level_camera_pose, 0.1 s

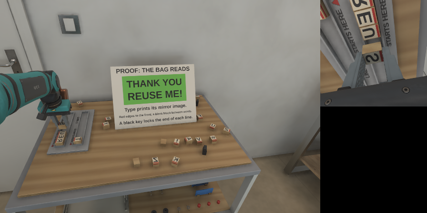R -407 551 652, -3 98 17, -98 1 -18, 29. Camera 631, 3 56 83, 100 -5 0
R398638413497598517402501482029

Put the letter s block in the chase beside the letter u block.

R398638413497598517402500481020
